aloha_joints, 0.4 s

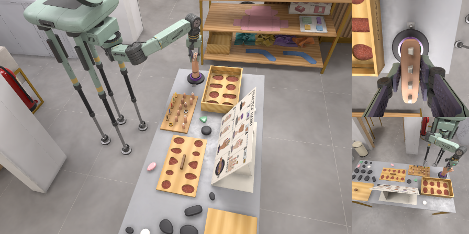R joints 33 113 -82 92 -67 97 139, 719 147 170, 0 0 -100, -97 -23 0, 28. Torso joints 615. Base. Camera 1274 -1027 1125, -36 55 -75, 89 44 -10
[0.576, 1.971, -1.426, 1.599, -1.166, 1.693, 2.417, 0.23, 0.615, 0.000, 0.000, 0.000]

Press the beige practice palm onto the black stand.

[0.580, 1.947, -1.452, 1.627, -1.188, 1.661, 2.427, 0.12, 0.615, 0.000, 0.000, 0.000]
